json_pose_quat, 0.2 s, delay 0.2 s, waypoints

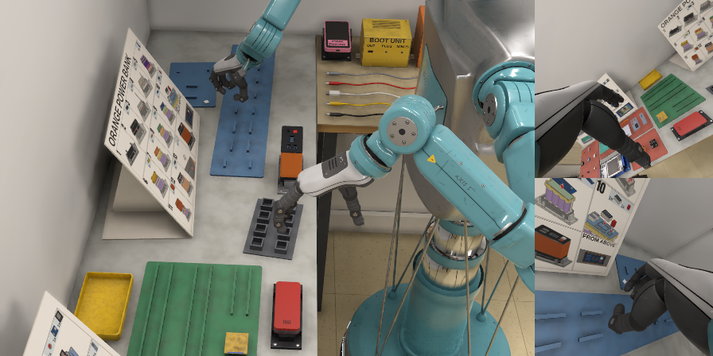R 530 -292 900, -5 3 -100, 74 -67 -6, 16, tips 17 25 107, 17 69 108, 6 43 75. L 393 409 1179, 0 0 -100, -100 0 0, 96, tips 15 12 123, 21 -106 124, 4 -106 125. Base. Camera 518 1210 1997, -4 -74 -67, -100 5 1
{"right": {"position": [0.530, -0.292, 0.900], "rotation": [0.025, -0.914, -0.405, 0.017], "gripper": 0.016, "thumb": [0.017, 0.025, 0.107], "index": [0.017, 0.069, 0.108], "middle": [0.006, 0.043, 0.075]}, "left": {"position": [0.393, 0.409, 1.179], "rotation": [0.001, -0.707, 0.707, -0.001], "gripper": 0.096, "thumb": [0.015, 0.012, 0.123], "index": [0.021, -0.106, 0.124], "middle": [0.004, -0.106, 0.125]}, "base": [0.000, 0.000, 0.000]}

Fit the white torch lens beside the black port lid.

{"right": {"position": [0.580, -0.365, 0.860], "rotation": [0.033, -0.955, -0.294, 0.013], "gripper": 0.014, "thumb": [0.018, 0.027, 0.107], "index": [0.018, 0.066, 0.108]}, "left": {"rotation": [0.000, -0.707, 0.707, 0.000]}}
